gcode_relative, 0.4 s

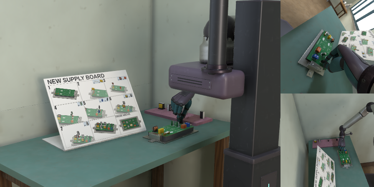R 429 -164 55, 21 5 -98, -14 99 2, 0, tips 15 37 124, 16 55 126, 7 44 68, -10 41 61, -21 40 55. Base. Camera -822 1010 513, 78 -59 -20, -60 -80 0

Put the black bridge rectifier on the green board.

G91 G1 X3.1 Y1.9 Z-0.9
